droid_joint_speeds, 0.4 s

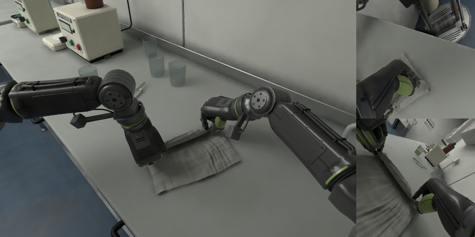R joints -39 106 45 100 128 -47 -42, 490 -326 26, 23 11 -97, 60 77 23, 0, tips 16 42 123, 17 55 125, 7 45 63, -10 44 56, -22 42 51. L joints 110 -6 -87 79 112 -80 -77, 395 -156 24, 55 -3 -83, 78 38 50, 0, tips 16 -42 122, 16 -55 124, 7 -45 63, -10 -43 56, -22 -42 51. Torso joints 250. Camera 1 -266 489, 76 5 -65, 3 -100 -4

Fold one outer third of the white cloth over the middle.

[0.00, 0.00, -0.01, 0.03, -0.02, 0.02, 0.02, 1.00, -0.003, -0.013, 0.013, -0.003, 0.010, 0.012, 0.000, 0.000, 0.000, 0.000, 0.000, 0.000, 0.000, 0.000, 0.000, -0.01, -0.02, 0.00, -0.02, -0.01, 0.00, 0.00, 1.00, 0.000, 0.000, 0.000, 0.000, 0.000, 0.000, 0.000, 0.000, 0.000, 0.000, 0.000, 0.000, 0.000, 0.000, 0.000, 0.000]
